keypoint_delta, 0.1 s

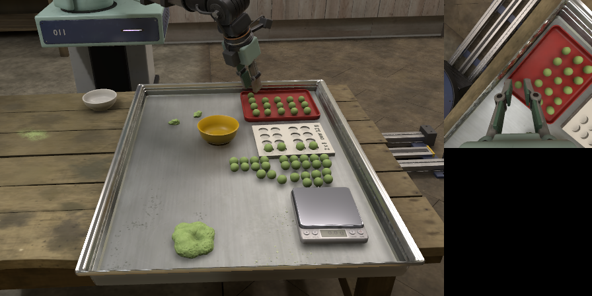R 67 445 1014, 25 93 26, 71 0 -70, 22. Camera 494, -1 53 85, 100 2 0

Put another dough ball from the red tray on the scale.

R497507504509502495503501489
